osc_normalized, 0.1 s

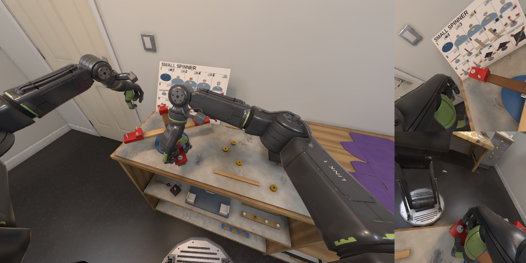R 390 79 113, 6 -29 -95, -65 72 -26, 17, tips 17 25 107, 17 71 107, 7 43 72, -10 41 62, -22 39 58. L 617 309 180, 0 0 -100, -99 15 0, 15, tips 17 -25 107, 17 -68 108, 6 -43 74, -10 -40 66, -21 -39 59. Base. Head 3 44. Camera 106 7 515, 72 4 -69, 5 -100 0

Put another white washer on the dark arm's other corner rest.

[0.001, 0.000, 0.007, 0.000, 0.000, 0.000, 0.63, 0.000, 0.000, 0.000, 0.000, 0.000, 0.000, 0.000, 0.000, 0.000, 0.000, 0.000, 0.009, 0.000, 0.000, 0.000, 0.000, 0.000, 0.000, 0.000, 0.000, 0.000, 0.68, 0.000, 0.000, 0.000, 0.000, 0.000, 0.000, 0.000, 0.000, 0.000, 0.000, 0.000, 0.000, 0.000, 0.000, 0.000, 0.000, 0.000, 0.000, 0.000, 0.000]
